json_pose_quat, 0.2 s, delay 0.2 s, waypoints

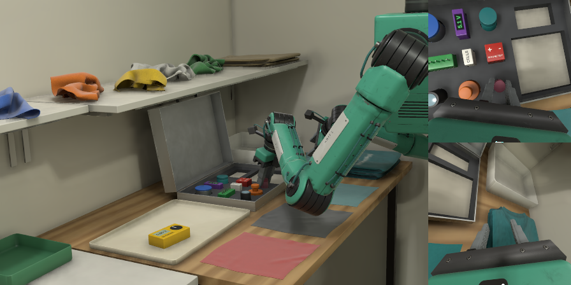R 409 -345 106, 59 -55 -59, 1 -73 69, 49. L 519 -116 42, 33 -18 -93, -46 -89 0, 24. Base. Camera -28 1687 585, 36 -91 -21, -93 -36 -4
{"right": {"position": [0.409, -0.345, 0.106], "rotation": [0.351, 0.884, 0.116, 0.286], "gripper": 0.049}, "left": {"position": [0.519, -0.116, 0.042], "rotation": [0.046, 0.954, -0.232, 0.186], "gripper": 0.024}, "base": [0.000, 0.000, 0.000]}

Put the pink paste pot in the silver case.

{"right": {"position": [0.409, -0.344, 0.106]}, "left": {"position": [0.519, -0.117, 0.035], "gripper": 0.018}}
